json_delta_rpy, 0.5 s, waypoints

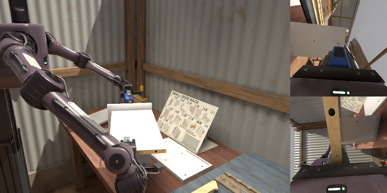R 450 -444 317, 12 99 2, 0 2 -100, 16. L 537 0 324, -8 -100 -1, 1 -1 100, 42. Base. Camera 346 -1115 711, 23 92 -31, 97 -24 1

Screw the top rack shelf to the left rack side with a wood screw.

{"right": {"position": {"x": 2.8, "y": 13.7, "z": -0.4}, "rotation": {"roll": -0.9, "pitch": -0.6, "yaw": 2.1}, "grip": 0.00}, "left": {"position": {"x": -5.5, "y": -18.8, "z": 2.0}, "rotation": {"roll": -0.3, "pitch": -0.6, "yaw": -0.8}, "grip": 0.29}}
